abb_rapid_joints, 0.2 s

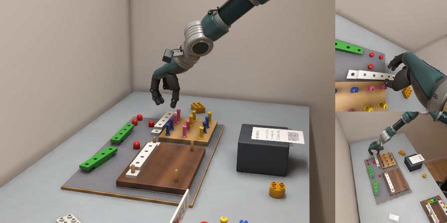R joints 42 115 -101 71 92 -19 53, 91 -829 71, -6 -3 -100, 17 -98 2, 34, tips 15 23 124, 23 71 125, 6 71 125, -10 40 66, -22 39 59. Torso joints 668. Base. Camera 829 74 443, -60 -73 -33, -77 64 0
MoveAbsJ [42.2,115.3,-101.0,70.8,92.2,-18.6,52.9], vmax, fine, tool0;
g_MoveTo 33.8;
Set_thumb [15.2,22.6,124.2];
Set_index [23.2,71.5,125.4];
Set_middle [6.4,71.3,125.1];
Set_ring [-9.9,40.4,66.1];
Set_little [-21.7,39.1,59.4];
Set_torso [668.2];
Set_base [0.0,0.0,0.0];

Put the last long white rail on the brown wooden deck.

MoveAbsJ [60.2,117.2,-108.1,65.6,109.0,-21.2,19.0], vmax, fine, tool0;
Set_thumb [15.1,22.8,124.2];
Set_ring [-9.9,40.5,65.6];
Set_little [-21.5,39.1,59.4];
Set_base [-0.2,-0.1,0.0];
